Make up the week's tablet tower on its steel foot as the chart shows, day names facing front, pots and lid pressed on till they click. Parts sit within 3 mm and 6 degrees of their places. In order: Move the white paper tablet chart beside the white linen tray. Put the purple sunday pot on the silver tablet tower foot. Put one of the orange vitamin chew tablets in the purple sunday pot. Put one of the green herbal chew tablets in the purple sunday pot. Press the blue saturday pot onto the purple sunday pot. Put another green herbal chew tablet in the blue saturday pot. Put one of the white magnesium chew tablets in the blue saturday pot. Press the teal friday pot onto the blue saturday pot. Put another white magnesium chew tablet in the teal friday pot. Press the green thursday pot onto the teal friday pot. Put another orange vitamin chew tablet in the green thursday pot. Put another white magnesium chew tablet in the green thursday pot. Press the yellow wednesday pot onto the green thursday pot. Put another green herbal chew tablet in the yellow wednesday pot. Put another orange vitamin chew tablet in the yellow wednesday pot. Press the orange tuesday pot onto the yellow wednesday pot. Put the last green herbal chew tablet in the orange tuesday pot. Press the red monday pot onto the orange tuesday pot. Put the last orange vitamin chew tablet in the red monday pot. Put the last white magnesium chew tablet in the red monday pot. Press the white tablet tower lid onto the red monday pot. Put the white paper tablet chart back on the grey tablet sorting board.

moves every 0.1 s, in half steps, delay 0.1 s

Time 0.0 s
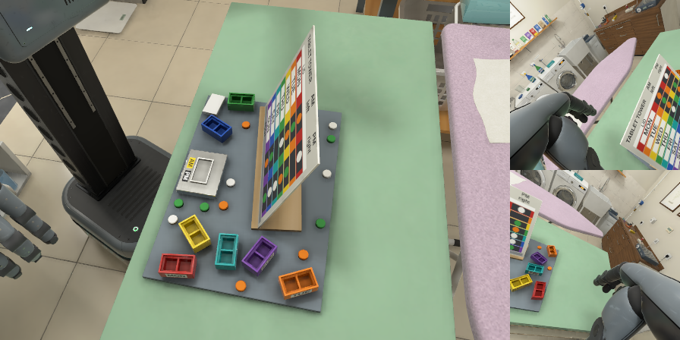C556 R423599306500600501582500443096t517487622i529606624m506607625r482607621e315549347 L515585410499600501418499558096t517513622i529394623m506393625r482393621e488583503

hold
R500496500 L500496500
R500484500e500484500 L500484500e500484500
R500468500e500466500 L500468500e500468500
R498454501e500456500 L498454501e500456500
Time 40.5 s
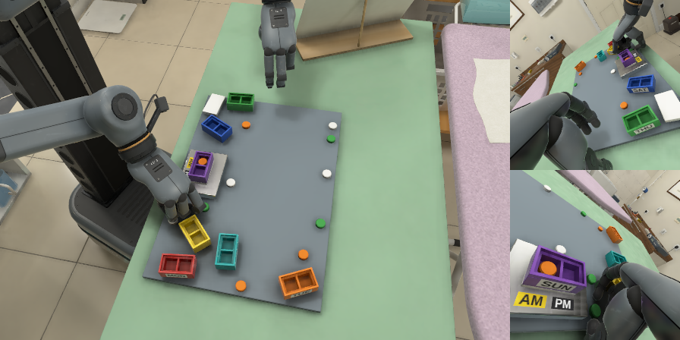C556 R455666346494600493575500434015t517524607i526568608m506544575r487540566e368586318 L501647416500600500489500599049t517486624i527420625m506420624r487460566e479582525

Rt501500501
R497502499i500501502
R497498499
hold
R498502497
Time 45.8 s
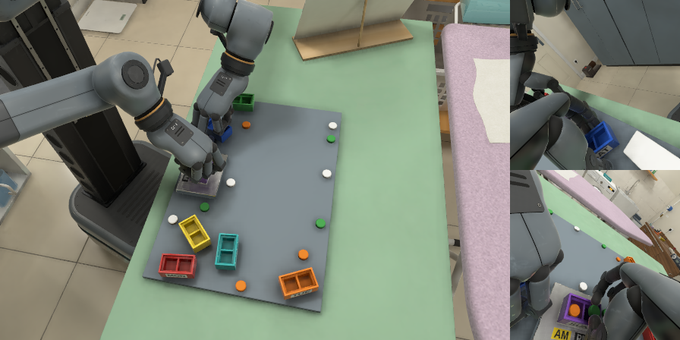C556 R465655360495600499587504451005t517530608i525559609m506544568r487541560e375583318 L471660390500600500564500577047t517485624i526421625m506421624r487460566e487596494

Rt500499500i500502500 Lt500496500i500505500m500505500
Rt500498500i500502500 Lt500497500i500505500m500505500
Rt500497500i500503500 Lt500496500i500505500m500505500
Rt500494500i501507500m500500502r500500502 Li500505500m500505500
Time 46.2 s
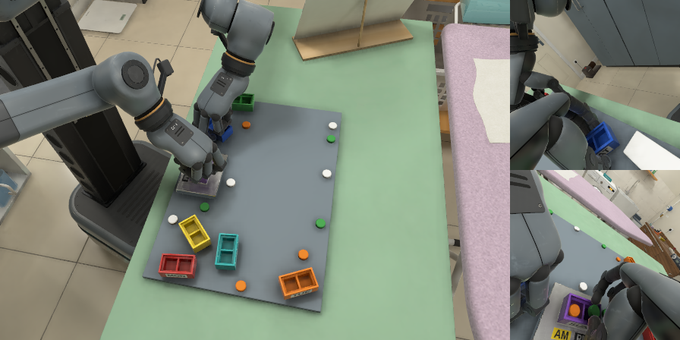C556 R465655360495600499587504451007t517529608i525561609m506544568r487541560e375583318 L471660390499600501564500577035t517479623i526427625m506428624r487460566e487596494

Rt501496500m500500504r500499504 Lt500501500i500505500m500505500
Rt500499500m500500505r500499504 Lt500498500i500501500m500501500
Ri500502500m500500504r500499504 Lt500494499m500500499r500500497
Rt500501500
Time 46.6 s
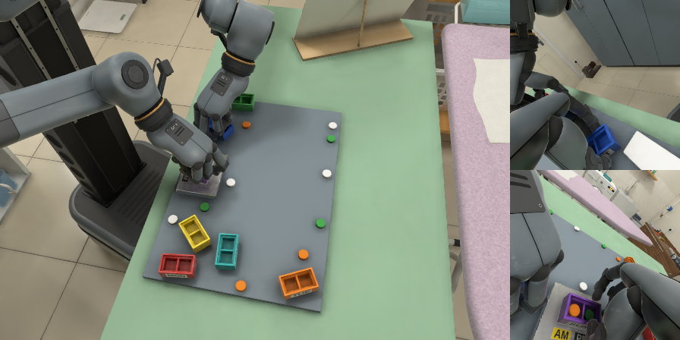C556 R465655360495600499587504451015t517524608i526567609m506544572r487540564e375583318 L471660390499600501564500577032t517480624i525431625m506432625r487460566e487596494

Lt500493499i500503499m500503499r500500497
Rm500500501 Lt501491499i500506499m500506499r500500497
R502492499 L499494498t502480495i499511498m500511497
R502482496501500497500 L499486498t504467488i499517495m500516494r500500497
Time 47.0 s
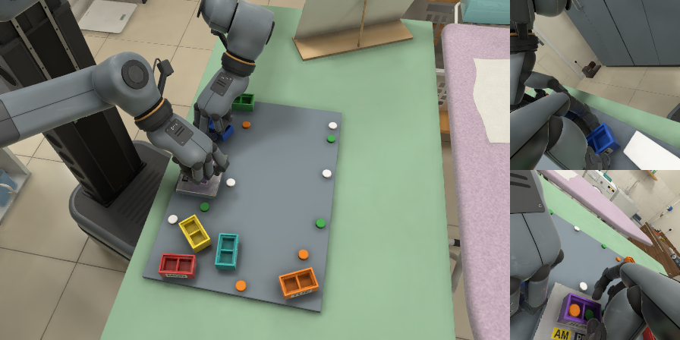C556 R465655360495600499587504451015t517525608i526568609m506544574r487540566e375583318 L471660390499600501564500577030t517477624i526430625m506431625r487459563e487596494

R509474488 L499476494t504462485i498519494m500518493
R518472475501500497500 L497472490499494498500t504462484i498520493m500519492r500499497
R536470455e505472492 L496474486500476500500t505463485
R550472436501500497500e509468492 L497478483500456500500r500499498
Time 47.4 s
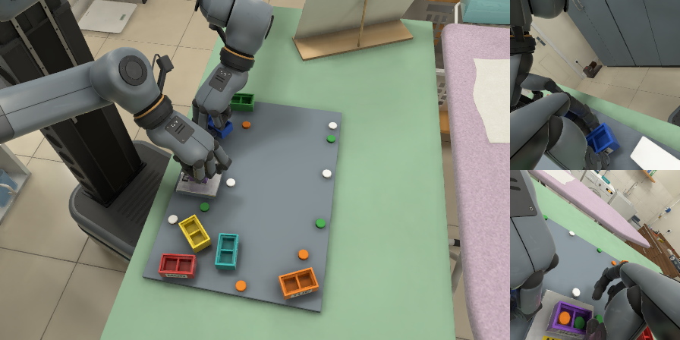C556 R467650357497600500587502451015t517525608i526568609m506544575r487540566e374581317 L471656389500600501563500578027t516475623i525431625m506431625r487459559e488595494

R559478423 L497480483500444500500r500499498
R563484419501500497500 L495482484498442501500
R566490419 L494484482497442499500
R565494418501500497500 L494484482499440498500
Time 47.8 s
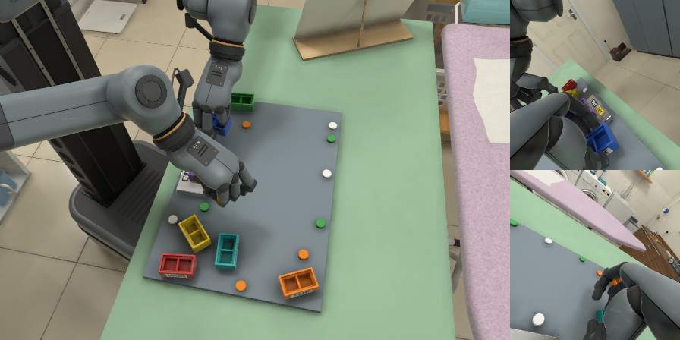C556 R480646341498600500587501451015t517525608i526568609m506544575r487540566e378576316 L470652385499600501530500595027t516475623i525431625m506431625r486458557e485598497

R565498418e536494506 L496484481500440500500
R565502418e543494510 L495486480500442500500
R564504420e548500514 L495488480499442498500
R560506425e550506517 L495488480501440497500
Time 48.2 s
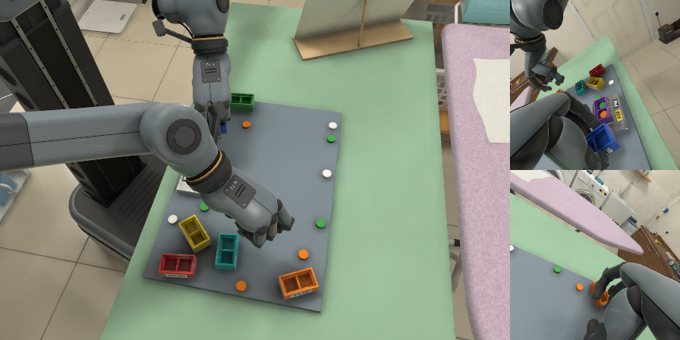C556 R494645323499600501587501451014t517525608i526568609m506544575r487540566e386575318 L469648381499600500486500599027t516475623i525431625m506431625r486458556e479608494

R546504440e541506515 L495488480502440499500
R532504460499500498500e530504512 L494490478500442500500
R516502479 L494490478500442500500
L495490480502442499500
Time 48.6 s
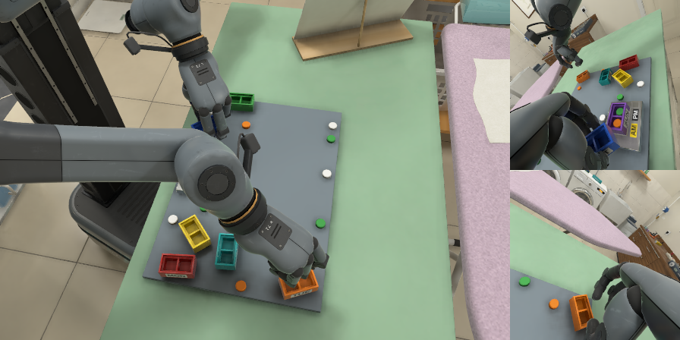C556 R505646310499600501587501452014t517525608i526568609m506544575r487540566e395575321 L468646377499600500445500583027t516475623i525431625m506431625r486458556e473616485

L492492479502442499500
L491492477502442499500
L493492476502442499500
L494494478502444499500e466502427
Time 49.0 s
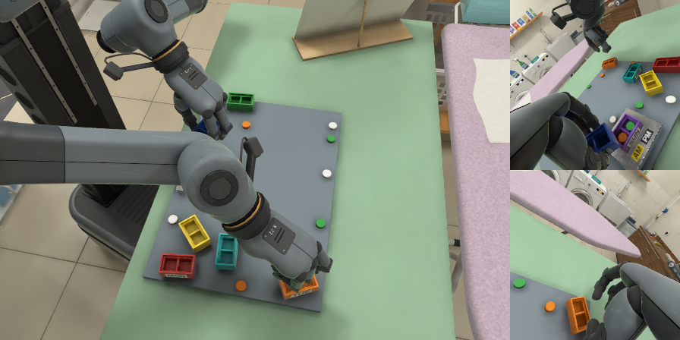C556 R506646309500600500587500452014t517525608i526568609m506544575r487540566e396575321 L467643372499600500414499552027t516475623i525431625m506431625r486458556e465621470

L493496476502456499500
L493498476502472499500
L495500484500488500500
hold
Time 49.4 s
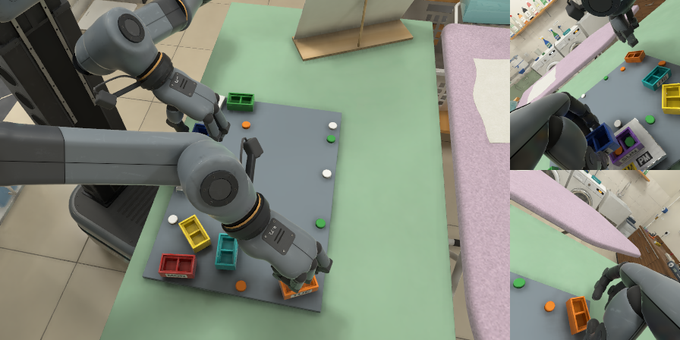C556 R506646309500600500587500451014t517525608i526568609m506544575r487540566e396575321 L466642366500600500402500521027t516475623i525431625m506431625r486458556e459621457

R501500502 L500500500500500500500t507462485r500499500
hold
L499500498
L498502492
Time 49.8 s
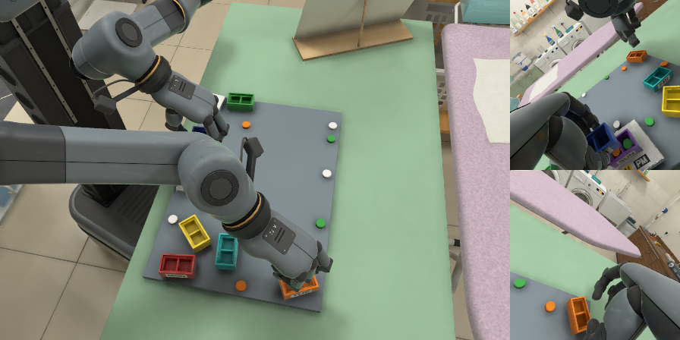C556 R506646309500600500587500451014t517525608i526568609m506544575r487540566e396576321 L466643366500600500402500520027t518476624i525431625m506432624r486457556e458621456

L497504483500502500500
L498510480500504500500
L497514483
L498516489
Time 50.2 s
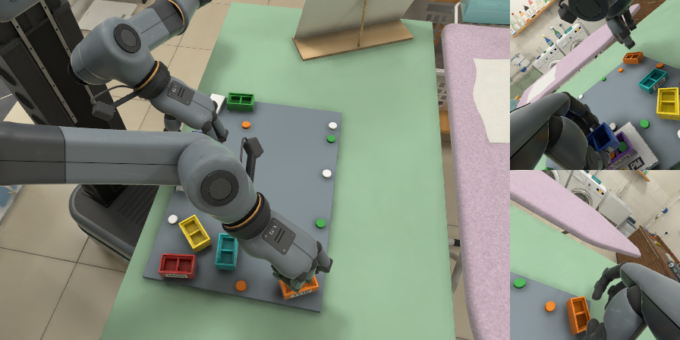C556 R506646309500600500587500451014t517525608i526568609m506544575r487540566e396576321 L465644363500600500402500521027t518476624i525431625m506432624r486457556e458620454

L499518494
L499520498t504462484
L498520501
L500518500
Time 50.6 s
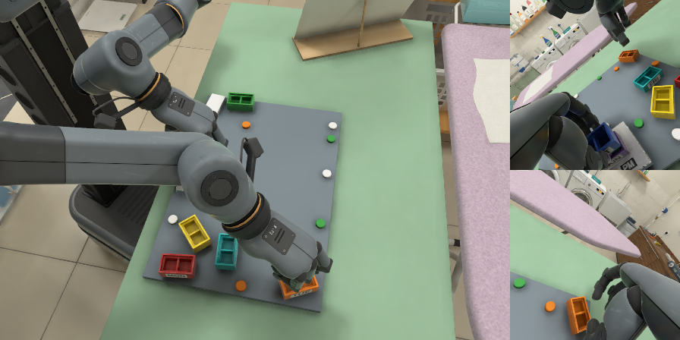C556 R506646309500600500587500451014t517525608i526568609m506544575r487540566e396576321 L465648361500600500402499521027t518476624i525431625m506432624r486457556e457621453

L500516500
L500516500
L498522501
L498528501
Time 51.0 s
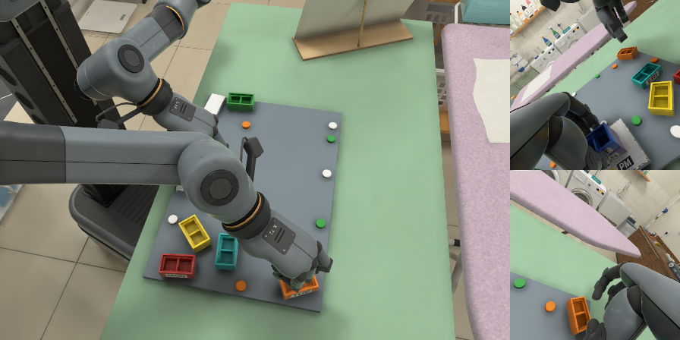C556 R506646309500600500587500451014t517525608i526568609m506544575r487540566e396575321 L465650361500600500402500521027t517476623i525432625m506432624r486457556e456621454

L500530500
L500530500
hold
R501504495
hold
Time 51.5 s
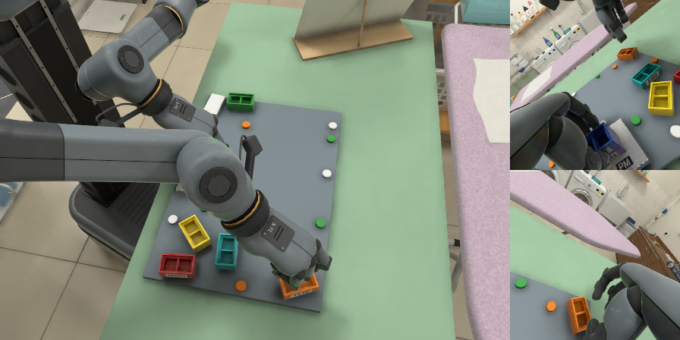C556 R505646310500600500587500452014t517525608i526568609m506544575r487540566e396576321 L465651361501600499402501521027t517475623i525431624m506432624r486457556e456622454

L500526500
L500516500501500502500
L500506500500500500500e506498503
L500500500
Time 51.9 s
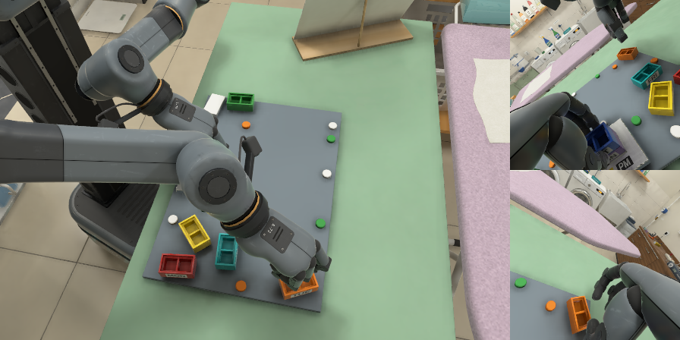C556 R505646309500600500587500451014t517525608i526568609m506544575r487540566e396576321 L465651361500600499402500521027t517475623i525431624m506432624r486457556e456622454

R502500499 L500496500
L500496500
hold
hold
L500498500t502480495i499510498m500510497
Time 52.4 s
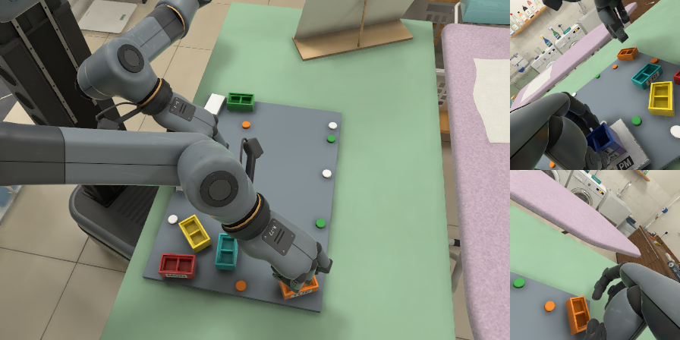C556 R506646309500600500587500451014t517525608i526568609m506544575r487540566e396576321 L465651361500600499402500521028t517476623i526431625m506432625r486457556e457621455

L500500500500500500500t499500500i500501500m500501500
Lt500501500i500499500m500499500
Lt500501500i500499500m500499500
Lt500501500i500498500m500498500
Lt500502500i500498500m500498500
L500494500t500508500i501492500m500492500r500502504
L501484502t500509500i501491500m500492500r500503506
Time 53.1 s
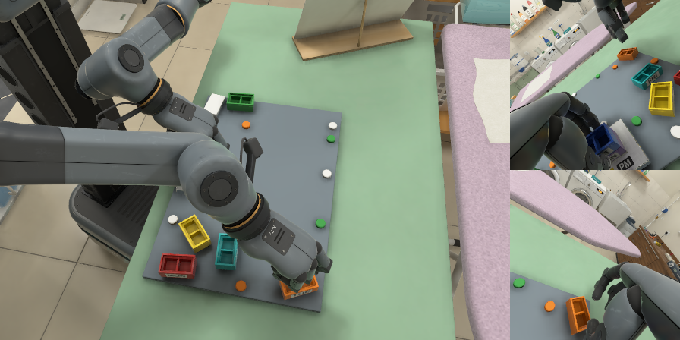C556 R506646309500600500587500451014t517525608i526568609m506544575r487540566e396576321 L465651361500600499402500521034t517479624i526428625m506429625r486457556e457621454

L502472503t500506500i501494500r500502507
L506462510500504500500t500502500r500501505
L515448526502512499500r500500504
L530438543503522501500t500499500
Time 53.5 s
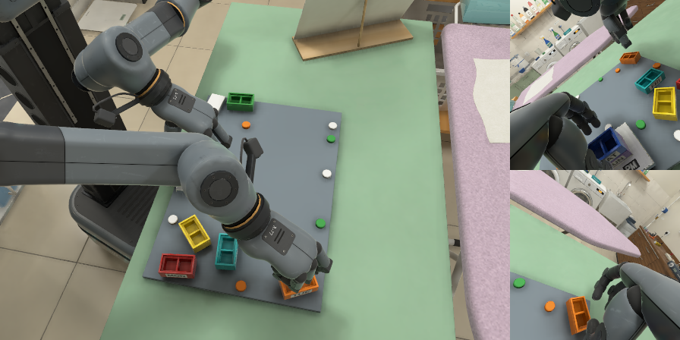C556 R506646309500600500587500451014t517525608i526568609m506544575r487540566e396576321 L466645362500600499403500523050t517487624i527420625m506421625r487460564e458621455

L548446558501528502500e547492565
R503500505500502500500 L562462570500532500500r500500501
R510506517497510502500 L575480572500532500500
R517512532493522504500 L579494567502532499500
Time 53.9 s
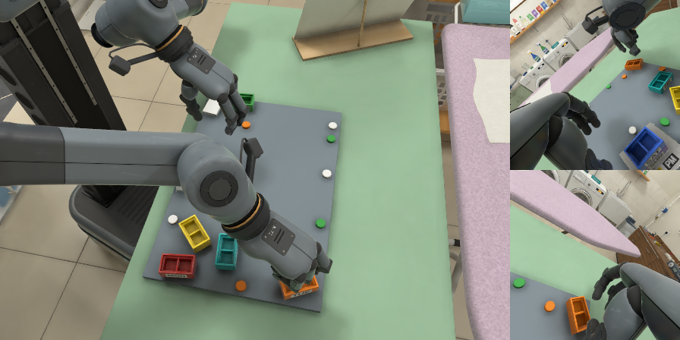C556 R506646309500600500587500451014t517525608i526568609m506544575r487540566e396576321 L475634374500600500409500541049t517486624i527420625m506421625r487460566e467619468

R525516546493538504500 L585506561502532499500
R531520553494552506500 L590514554500532500500e524474592
R534520559494556506500 L593520547500532500500
R534522559494558506500 L596524541500532500500
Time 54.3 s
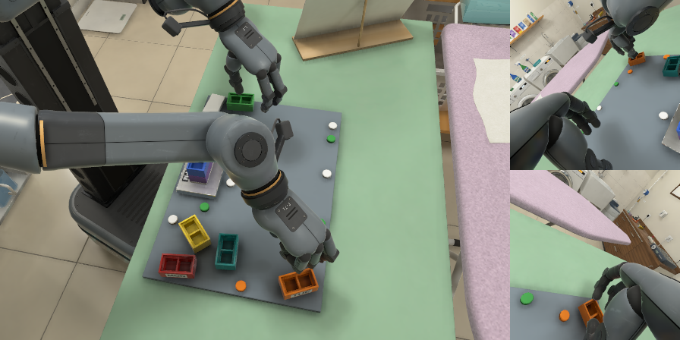C556 R511650318496600497571501430014t517525608i526568609m506544575r487540566e406580328 L494635387500600500422500562049t517486624i527420625m506421625r487460567e473615489

R532522558496558505500 L596528534500532500500
R531520556498556504500 L596530525500532500500
R526518548498542501500 L595530516500532500500
R519514535500526500500 L592530511500528500500
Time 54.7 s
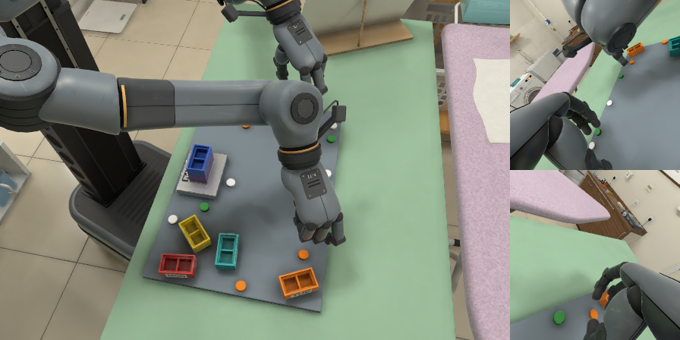C556 R518654330491600497536501407014t517525608i526568609m506544575r487540566e423586347 L515640394500600501440499580049t517486624i527420625m506421625r487460567e477609500

R507508517500514500500 L572524504498518501500
L545518497497508499500
R497498499 L521510497499502498500
hold
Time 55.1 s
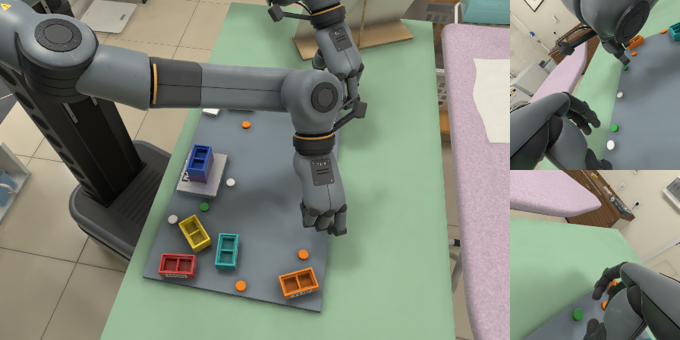C556 R520656335491600498523500403014t517525608i526568609m506544575r487540566e429586357 L530646396500600500452500588049t517486624i527420625m506421625r487460567e481604498

hold
L498500501500500500500
R501504502
R504522500
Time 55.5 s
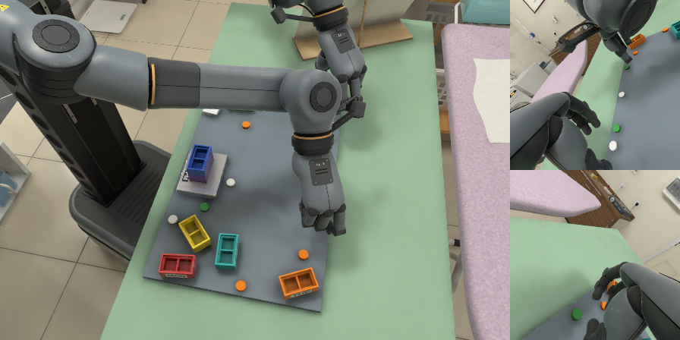C556 R520656335491600498523500403014t517525608i526568609m506544575r487540566e429586357 L531646396500600500452500588049t517486624i527420625m506421625r487460567e481604498

R507540500
R505544501
R503538505e517508569
R506526515500496500500e516494551
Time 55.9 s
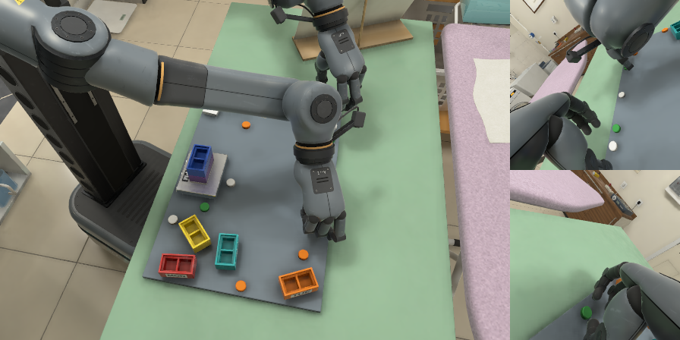C556 R521663335490600498523501403014t517525608i526568609m506544575r487540566e431589366 L531646395500600500452500588049t517486624i527420625m506421625r487460567e481604498

R506512510e513482522
R498506492499502498500e511480503
R495506487e506486499
Re502496499
